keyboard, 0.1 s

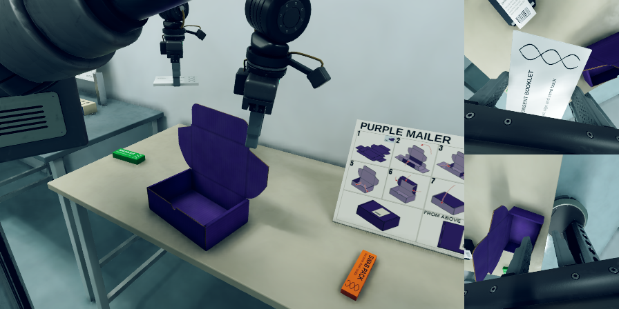R 44 219 515, -10 98 15, -20 12 -97, 34. L -174 235 1011, 0 100 1, 13 1 -99, 99. Base. Camera 567, 1 45 89, 100 -2 0

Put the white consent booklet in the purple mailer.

L> d3 s28 e2 x10
